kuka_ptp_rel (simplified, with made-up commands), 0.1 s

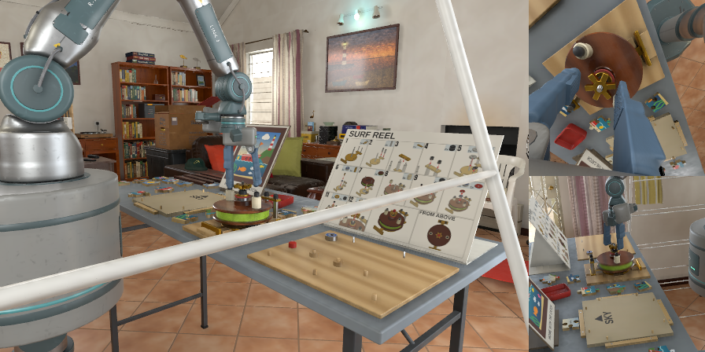R joints 3 28 124 0 28 -51, 466 -25 927, -1 0 -100, -74 67 1, 56. Torso joints 226. Base. Camera -56 -884 1111, 58 80 -16, 81 -59 1

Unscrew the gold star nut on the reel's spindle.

PTP_REL {A1 -0.32, A2 0.52, A3 -1.03, A4 0.05, A5 0.65, A6 13.05}
